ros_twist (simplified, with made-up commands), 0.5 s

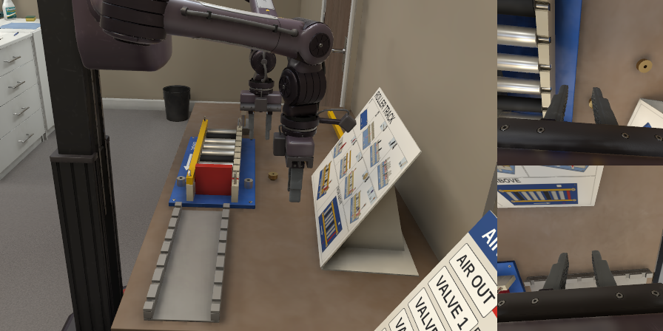R 437 -398 144, 0 0 -100, 0 -100 0, 33. L 377 40 89, 0 -6 -100, 100 0 0, 33. Base. Camera 343 -1227 573, 1 91 -42, 100 1 3

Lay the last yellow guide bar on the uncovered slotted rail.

right_twist: {linear: {x: 0.000, y: 0.000, z: 0.000}, angular: {x: 0.00, y: 0.00, z: 0.00}}
right_gripper: {position: 0.033}
left_twist: {linear: {x: 0.000, y: 0.000, z: 0.000}, angular: {x: 0.00, y: 0.00, z: 0.00}}
left_gripper: {position: 0.033}
cmd_vel: {linear: {x: 0.110, y: 0.014}, angular: {z: 0.003}}
